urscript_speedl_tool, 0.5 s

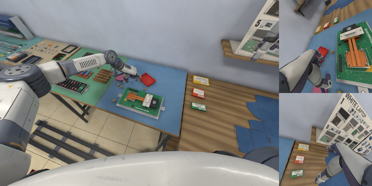R 416 197 325, 0 100 0, 73 0 68, 96, tips 15 -12 123, 21 106 124, 4 106 125, -13 107 122, -28 104 102. L -50 510 466, 2 100 1, -98 2 -18, 29, tips 16 -16 110, 16 -77 111, 6 -44 74, -10 -40 66, -21 -39 59. Base. Head -5 54. Camera 564, 0 81 59, 100 0 0

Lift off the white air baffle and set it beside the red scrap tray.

speedl(in_tool([0.000, 0.000, 0.000, 0.00, 0.00, 0.00]), a=5) # right
rq_move(0) # right
set_thumb([0.000, 0.000, 0.000]) # right
set_index([0.000, 0.000, 0.000]) # right
set_middle([0.000, 0.000, 0.000]) # right
set_ring([0.000, 0.000, 0.000]) # right
set_little([0.000, 0.000, 0.000]) # right
speedl(in_tool([0.096, -0.077, -0.012, -0.02, 0.01, 0.42]), a=5) # left
rq_move(181) # left
set_thumb([0.000, -0.004, -0.001]) # left
set_index([0.001, 0.003, -0.002]) # left
set_middle([0.000, 0.001, 0.000]) # left
set_ring([-0.001, 0.000, -0.002]) # left
set_little([0.000, 0.000, 0.000]) # left
set_base([0.000, 0.000, 0.000])
set_head([0.00, 0.00])
